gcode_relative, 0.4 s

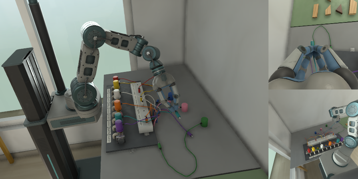R 523 -287 200, 23 -55 -80, -60 57 -56, 0, tips 0 -8 160, 11 0 161, 0 10 159, -13 0 160. Base. Camera 291 -1046 782, 7 85 -52, 98 -14 -10

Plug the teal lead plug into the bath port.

G91 G1 X-45.6 Y81.5 Z2.6 A26.5 B-12.5 C-31.8 S0.0
